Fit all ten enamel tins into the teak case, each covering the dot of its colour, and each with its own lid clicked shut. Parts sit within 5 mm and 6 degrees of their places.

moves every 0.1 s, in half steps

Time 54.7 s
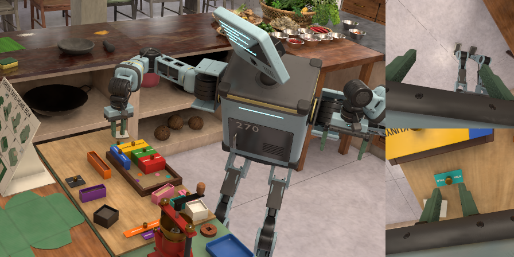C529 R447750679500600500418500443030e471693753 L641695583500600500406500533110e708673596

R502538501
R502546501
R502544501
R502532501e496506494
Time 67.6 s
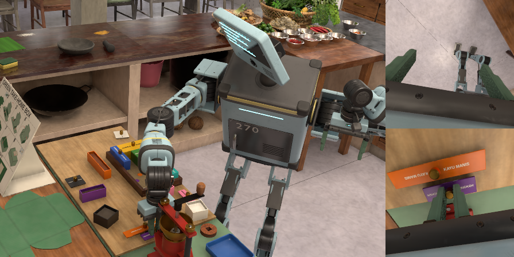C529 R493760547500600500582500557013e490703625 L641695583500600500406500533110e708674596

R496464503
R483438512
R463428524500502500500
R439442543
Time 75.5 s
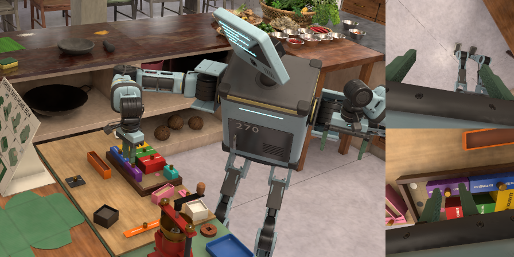C529 R464742623500600500435500576030e449694698 L641695583500600500406500533110e708673596

R435500483500442500500
R427502482500436500500
R425502481500434500500
R425500481500432500500
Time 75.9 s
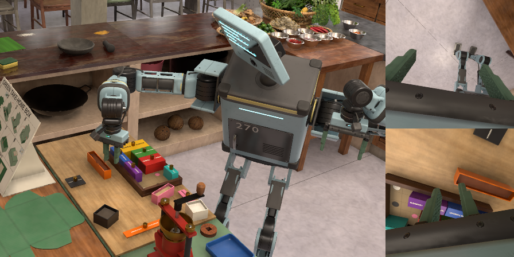C529 R446742618500600500405500532030e449695696 L641695583500600500406500533110e708673596

R423500480500432500500
R423502480500432500500e501494467
R425514481500432500500
R425524481500432500500
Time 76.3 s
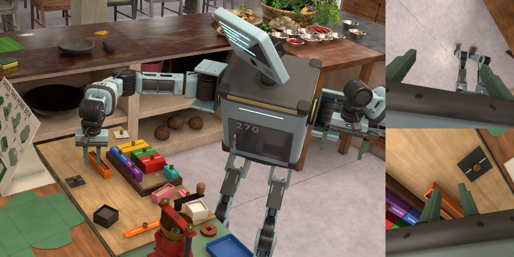C529 R429744614501600500402501482030e450695689 L641695583500600500406500533110e708673596

R430534483500436500500
R437534482500444500500
R453524488500458500500
R472510493499474502500
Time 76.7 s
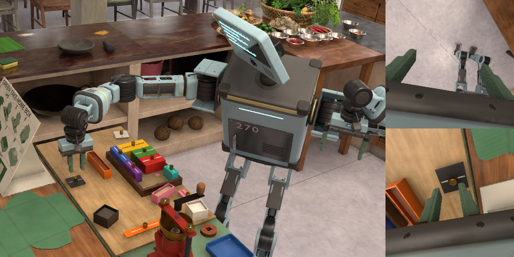C529 R417750611501600500415501448030e451697680 L640695583500600500406500533110e708673596

R487502496499486502500
hold
hold
hold
R502518501
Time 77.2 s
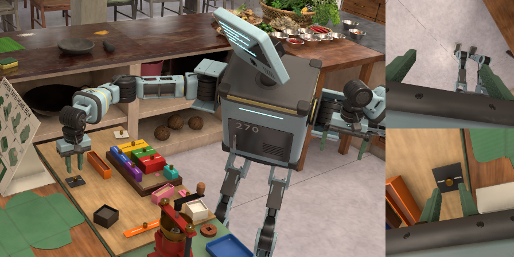C529 R416750610500600500417500444030e451697679 L641695583500600500406500533110e708673596

R502536501500498500500
R500544500
R500540500
R502530501
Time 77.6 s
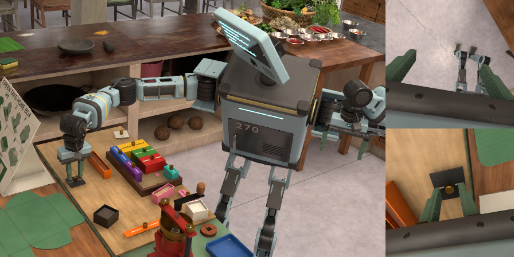C529 R416758610500600500418500443030e451700679 L641695583500600500406500533110e708673596

R502518501
hold
hold
R500500500500500500470
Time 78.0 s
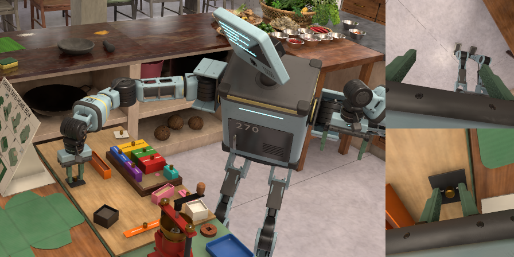C529 R416760611500600500417500444030e451701679 L641695583500600500406500533110e708673596

hold
hold
hold
hold
hold
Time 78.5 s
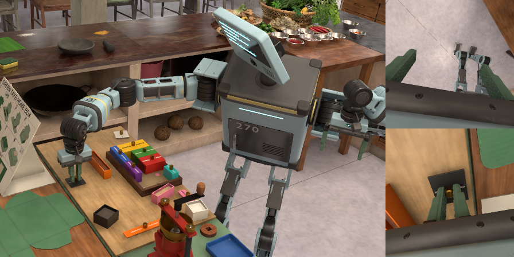C529 R416760610500600500417500444013e451701679 L641695583500600500406500533110e708673596

R507486490500498500500
R516468477500494500500
R529444454500488500500
R542434438500484500500
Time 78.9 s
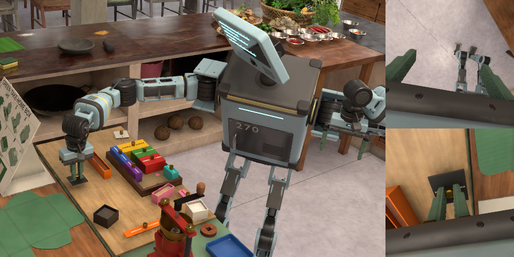C529 R420754605500600500420500440013e452699676 L640695583500600500406500533110e708673596

R551442423500482500500
R559460413500478500500e527480426
R561482412500476500500e532484422
R561496412500478500500
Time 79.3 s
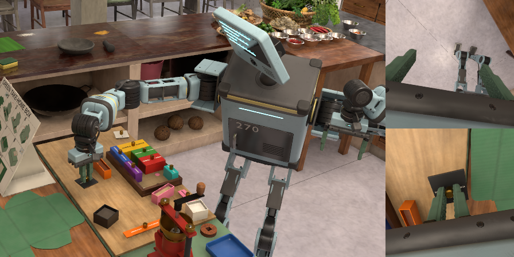C529 R432744587500600500431500427013e457694660 L641695583500600500406500533110e708673596

R561500412500478500500
R560500414500478500500
R557502421500480500500
R549502433500482500500
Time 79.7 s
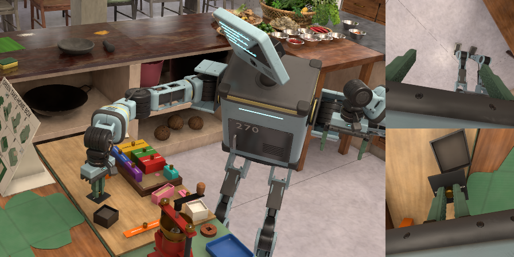C529 R446744569500600500444500417013e470694642 L641695583500600500406500533110e708673596

R533500452500486500500
R519500469500492500500
R506500487
R502500496
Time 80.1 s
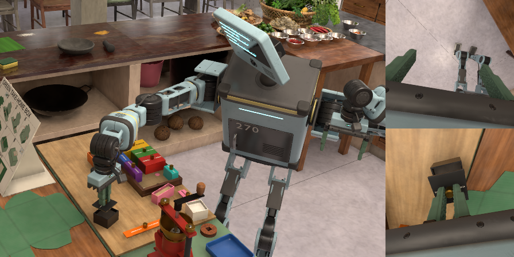C529 R451744561500600500450500414013e479694632 L641695583500600500406500533110e708673596

hold
hold
R505512498
R511522496
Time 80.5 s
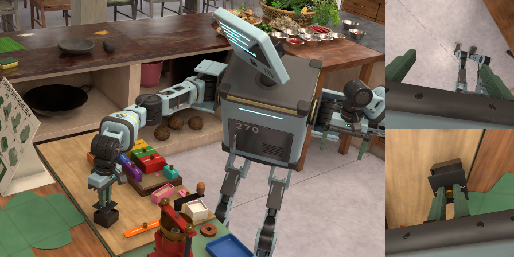C529 R451746561500600500450500414013e479694633 L641695583500600500406500533110e708673596

R509526495500498500500
R504524497
R502524501
R500526500
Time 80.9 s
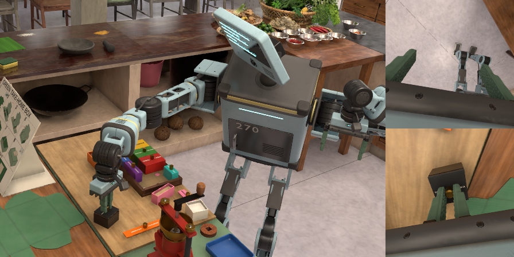C529 R452751560500600500450500413013e479697633 L641695583500600500406500533110e708673596

R500528500
R500534500
R500536500
hold
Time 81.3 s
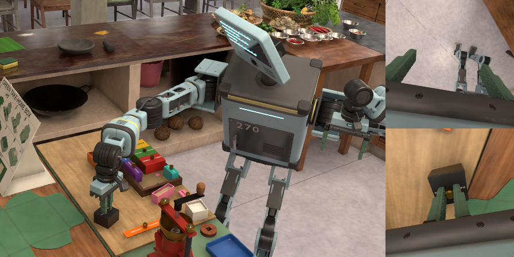C529 R452752560500600499450499413013e479698633 L641695583500600500406500533110e708673596

hold
R506518510503494499500
R514500520503488499500
R523476538503480499500
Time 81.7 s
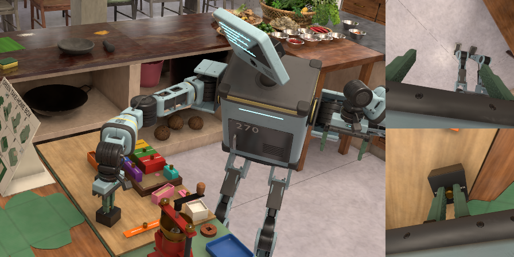C529 R454752563500600500456500410013e474698637 L640696582500600500406500533110e708674596

R532450549501476498500
R539436557498472499500
R547436568500464500500
R553442577501456498500
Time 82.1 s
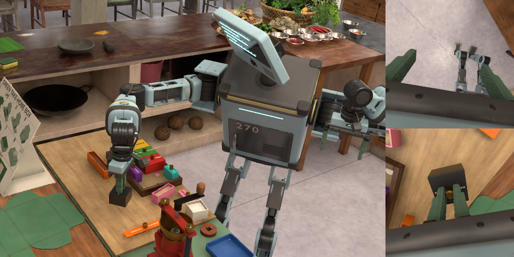C529 R462741574499600499475499403013e462694652 L641695583500600500406500533110e708673596

R559462585501452498500
R560480587501452498500
R562492591503452499500
R562496591503452499500e476494566
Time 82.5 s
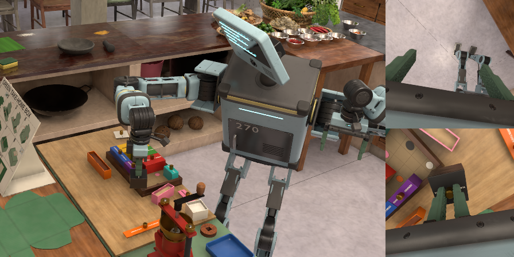C529 R477736596499600500515500401013e455693667 L641695583500600500406500533110e708673596

R562498591501450498500
R561496588501450498500
R556498581501456498500
R547498568501464498500
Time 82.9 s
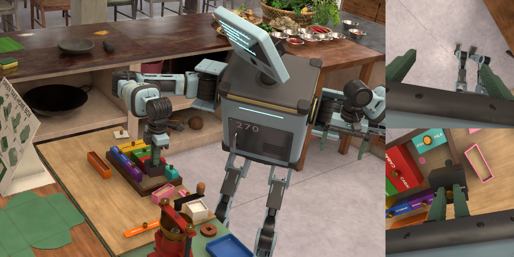C529 R489736614500600499548499412013e451692679 L641695583500600500406500533110e708673596

R534498548501474498500
R520498528503484499500
R509500513502492501500
hold
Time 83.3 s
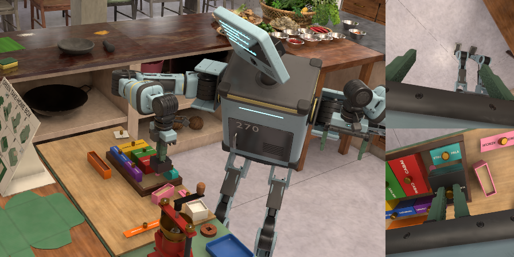C529 R493736620500600500557500418013e450693683 L641695583500600500406500533110e708673596

hold
hold
R503504499
R504512500500498500500
R503516499
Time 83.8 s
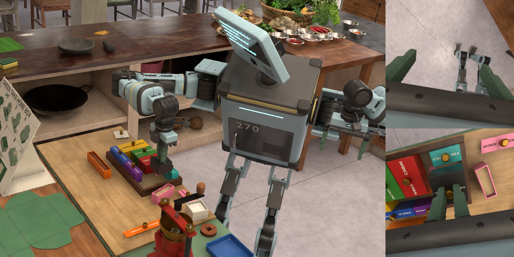C529 R494738620500600500557500418013e450693682 L641695583500600500406500533110e708673596

R500516500
R500520500
R499526502
R499532502
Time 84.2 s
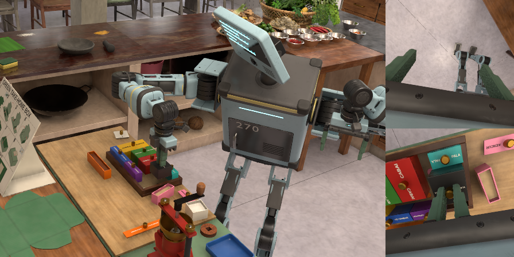C529 R494743620500600500557500418013e450695683 L641695583500600500406500533110e708673596

R500532500
R502530501
R504526500
R504520500
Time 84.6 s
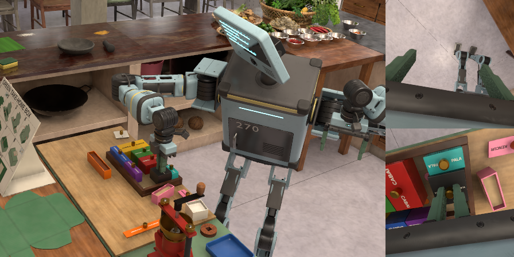C529 R494749620500600500557500418013e450697683 L641695583500600500406500533110e708673596

R503510499
R503504499
Re497492501
R500500500
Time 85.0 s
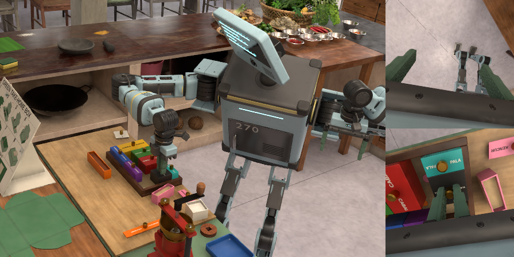C529 R494750619500600500557500418013e450697683 L641696583500600500406500533110e708673596

hold
hold
R500500500500500500517
hold
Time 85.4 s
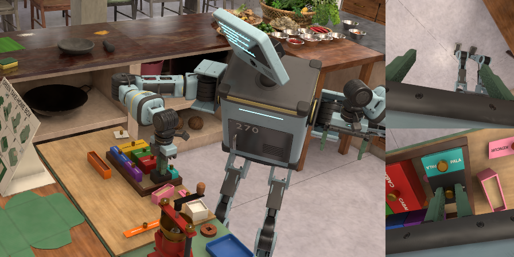C529 R494750620500600500557500418019e450697683 L641695583500600500406500533110e708674596

hold
hold
hold
R500486500
R500466500
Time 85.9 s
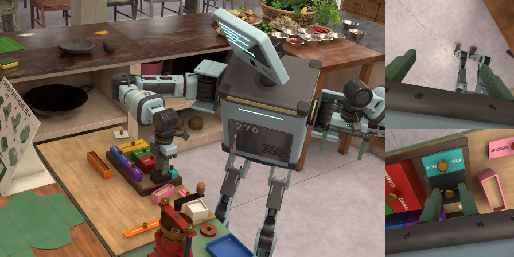C529 R494749620500600500557500418030e450697683 L641695583500600500406500533110e708674596

R508462493
R519470485
R544484466
R568502444
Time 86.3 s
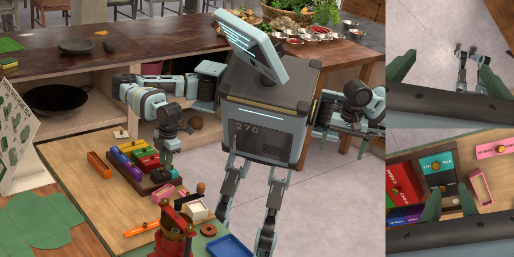C529 R499742616500600500557500418030e452695676 L640695583500600500406500533110e708674596

R582522433501502498500
R585538431
R571536446e542512418
R546522465
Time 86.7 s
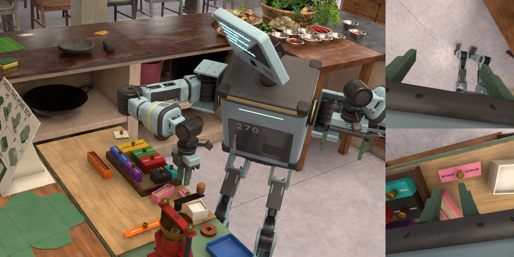C529 R516749602500600501557501418030e460698655 L641695582500600500406500533110e708673596

R522508482
R507504495498502499500
hold
hold
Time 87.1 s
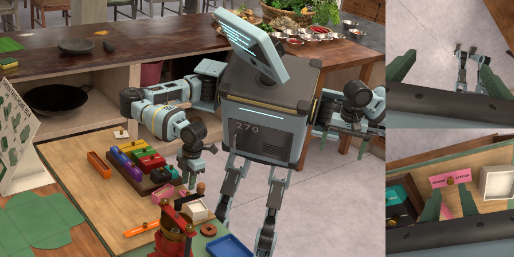C529 R519750600500600500556500417030e462698652 L641695583500600500406500533110e708673596

R500518500
R500538500
R499546502
R499542502
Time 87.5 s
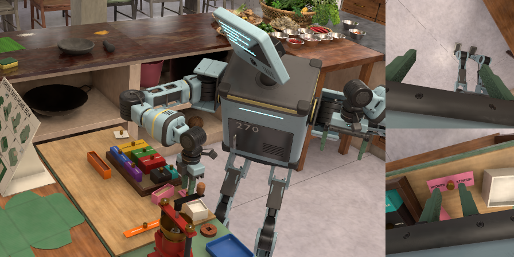C529 R519755600500600500556500417030e462701652 L641695583500600500406500533110e708673596

R500530500
R500518500
R500508500
R500502500
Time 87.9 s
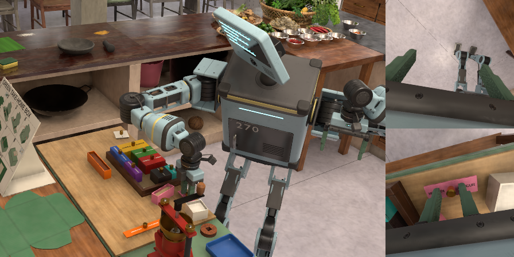C529 R519761600500600500556500417030e462704652 L641695583500600500406500533110e708673596

hold
R500500500500500500470
hold
hold
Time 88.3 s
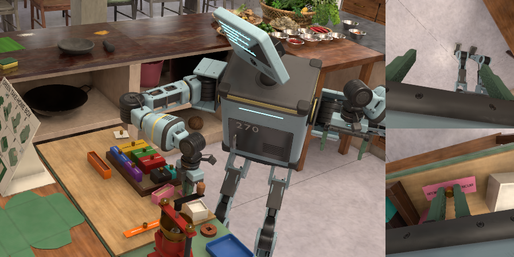C529 R519761600500600500556500417014e462704652 L641695583500600500406500533110e708673596

hold
hold
hold
R500480500500504500500
R496458500500508500500
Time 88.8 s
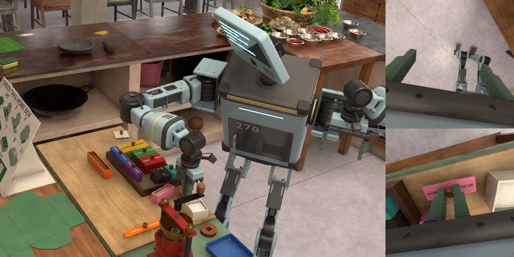C529 R519758600500600500554500416013e462703652 L641695583500600500406500533110e708673596

R487436498500520500500
R477426497502536501500e491460509
R466444497502552501500e491466513
R459472498500564500500e486484524
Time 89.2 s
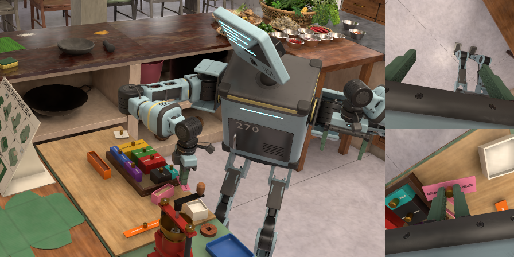C529 R513745599500600500525500403013e461696654 L641695583500600500406500533110e708673596

R457490497500568500500
R457498497499568502500
R457500497499568502500
R457502497499568502500
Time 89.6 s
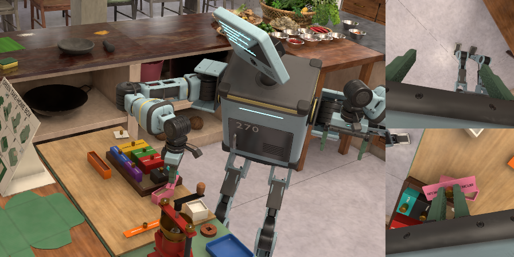C529 R505745599500600500480500402013e458696660 L641695583500600500406500533110e708673596

R459500498500564500500
R463500498500560500500e490494520
R474500498500544500500
R483500498499526502500
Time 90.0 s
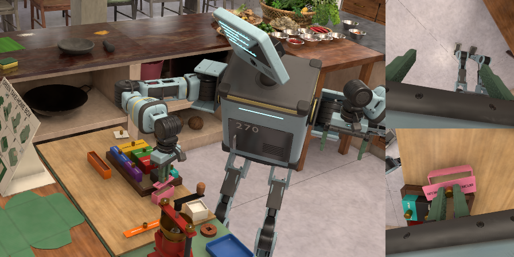C529 R497745598500600500439500421013e456695663 L641695583500600500406500533110e708673596

R491500500499512502500
hold
hold
hold
R506510496501500498500
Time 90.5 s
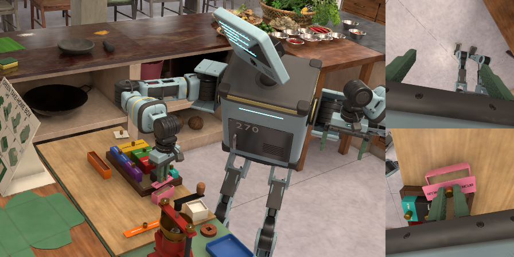C529 R496745598500600500436499423013e456695664 L641695583500600500406500533110e708673596

R510522494
R507528495
R503526499
R500524500
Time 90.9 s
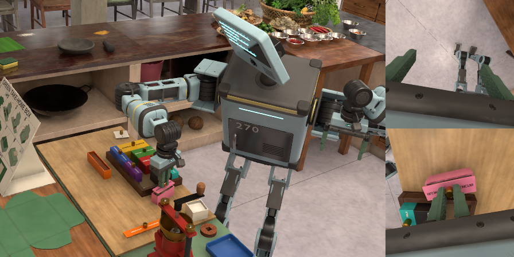C529 R498749597500600500436500423013e456698662 L641695583500600500406500533110e708673596

R500524500
R500528500
R500530500
R502532501
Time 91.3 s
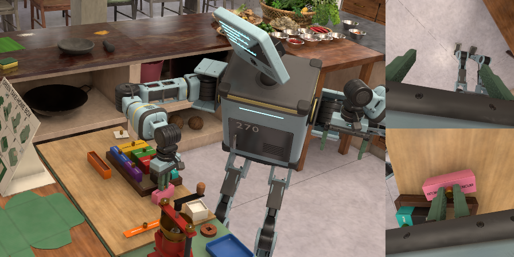C529 R497753597500600499436499423013e456699663 L641695583500600500406500533110e708673596

hold
hold
R501514503
R499492502
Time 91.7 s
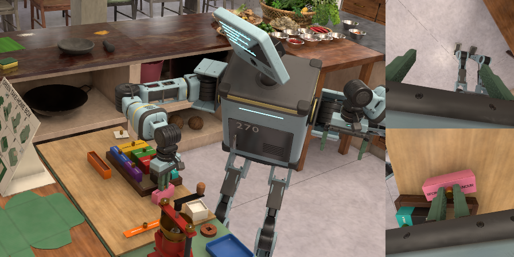C529 R497753597500600499436499423013e456699663 L641695583500600500406500533110e708673596

R501458503
R498424508500502500500
R494412530500506500500e492456521
R489418555500512500500
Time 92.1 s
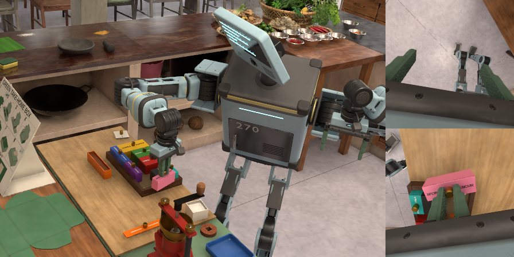C529 R497737602500600500434500425013e455693665 L641695583500600500406500533110e708673596

R483444581500520500500
R479474601502524501500
R479494606502524501500
R482508596500522500500
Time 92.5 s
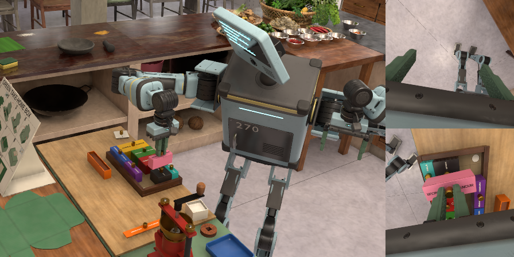C529 R492732623500600500422500438013e450691683 L641695583500600500406500533110e708673596

R486518569500516500500
R492520543502510501500
R497512519
R500504504500502500500
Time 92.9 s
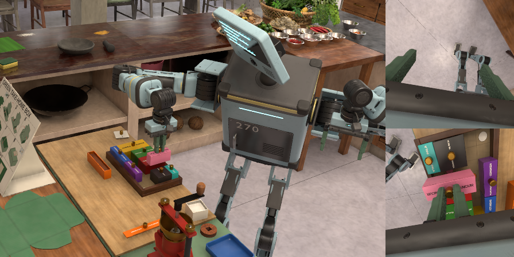C529 R491736631500600500418500443013e449693695 L641695583500600500406500533110e708673596

R500500500
hold
hold
R498506499501500498500
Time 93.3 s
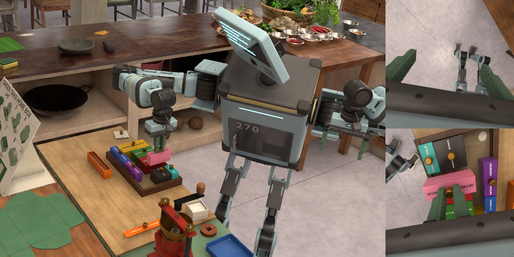C529 R491736631500600500418500443013e449693695 L641695583500600500406500533110e708673596

R496514500499502497500
R497518501
R499520502
R500524500
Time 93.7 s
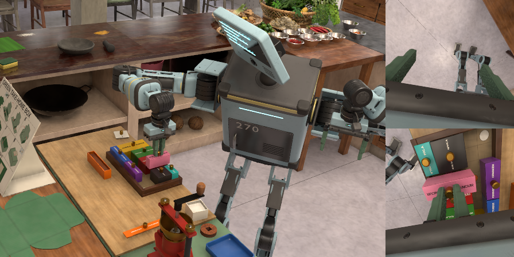C529 R490740631501600499417500444013e449694697 L641695583500600500406500533110e708673596

R501526498
R500530500
R500532500
R500530500
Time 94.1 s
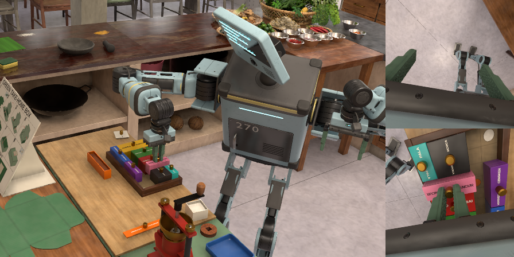C529 R490747631501600499417500444013e449696697 L641695583500600500406500533110e708673596

R502526501
R504518502
R502512501
hold
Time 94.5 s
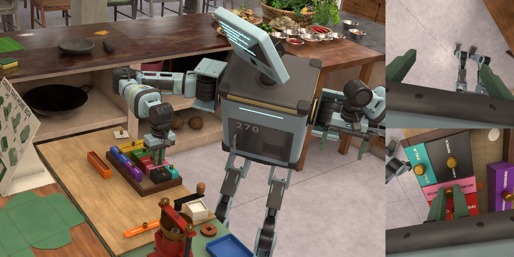C529 R491750631501600499417500444013e449697697 L641695583500600500406500533110e708673596

hold
R500500500501500498517
hold
R500500500500500500500
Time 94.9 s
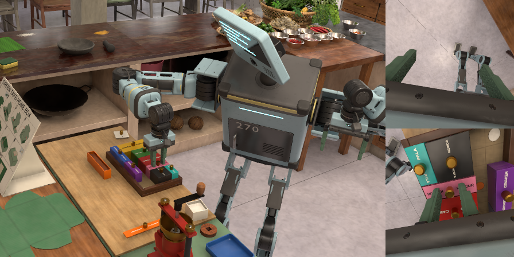C529 R491750631501600500417501444030e449697697 L641695583500600500406500533110e708673596

hold
R502498501
R502484501
R499466497
R499460488e500482487
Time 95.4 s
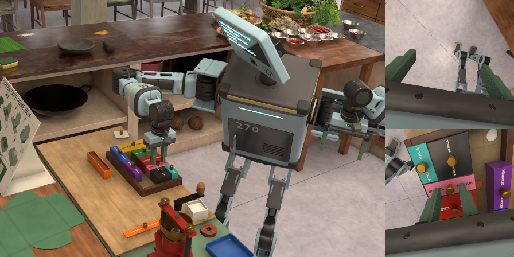C529 R491748631501600499417501444030e449696697 L641695583500600500406500533110e708673596

R499464475
R496478449501500503500
R493494423
R491502400
